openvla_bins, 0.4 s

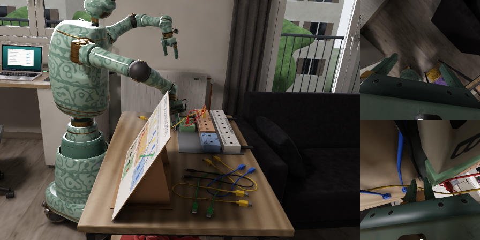R -26 23 1498, 13 86 -49, 98 -18 -5, 18. L -58 -422 2047, 14 85 50, 60 33 -73, 110. Base. Camera 582, 6 -93 -36

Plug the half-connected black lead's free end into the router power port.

120 128 128 128 119 151 42 128 128 128 128 128 128 255 128 128 128
